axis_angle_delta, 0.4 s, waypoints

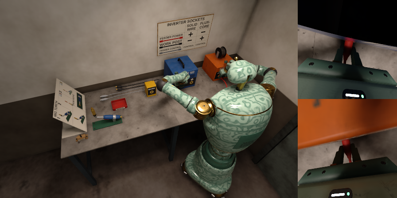R 554 -278 887, 35 0 -94, -2 -100 -1, 23. L 559 171 884, 36 0 -93, -1 -100 0, 23. Base. Camera -478 749 2020, 65 -18 -74, -30 -95 -3

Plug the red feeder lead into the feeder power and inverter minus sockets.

right position: -0.1 0.0 0.0; rotation: 0.19 -0.90 0.40 0.1; gripper: 3.7
left position: -0.2 -0.1 -0.1; rotation: -0.57 0.59 -0.57 0.9; gripper: 3.7
base: 0.0 0.0 0.0
